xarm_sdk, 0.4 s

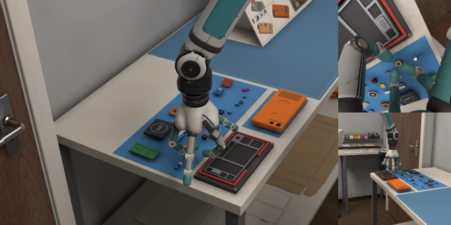R 501 306 36, -1 0 -100, 98 20 -1, 22, tips 0 -19 133, 112 -36 129, 11 15 133, -11 15 133, -112 -37 130. Base. Camera -211 1068 874, 60 -57 -57, -72 -69 -6
arm.set_servo_cartesian([501.4, 305.6, 36.0, -179.2, 0.1, 101.4])
arm.set_gripper_position(118)
arm.move_thumb(0.0, -18.9, 132.6)
arm.move_index(112.3, -36.2, 129.4)
arm.move_middle(11.1, 15.3, 132.6)
arm.move_ring(-11.2, 15.4, 132.6)
arm.move_little(-112.4, -36.7, 129.5)
base.move(0.0, 0.0, 0.0)

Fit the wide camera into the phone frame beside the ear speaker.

arm.set_servo_cartesian([513.1, 303.3, 34.7, -179.3, 0.2, 101.4])
arm.set_gripper_position(119)
arm.move_thumb(0.0, -18.6, 132.7)
arm.move_index(111.9, -36.2, 130.0)
arm.move_middle(11.8, 15.5, 132.6)
arm.move_ring(-11.5, 15.7, 132.6)
arm.move_little(-111.9, -36.2, 130.0)
